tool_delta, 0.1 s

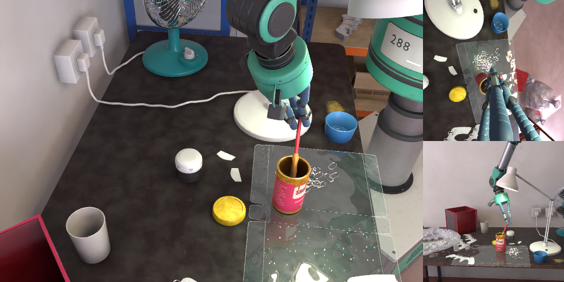R 176 556 657, 35 91 24, 80 -42 44, 13. Camera 756, 0 68 73, 100 0 0

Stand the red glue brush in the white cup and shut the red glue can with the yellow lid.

R501503494500500500487
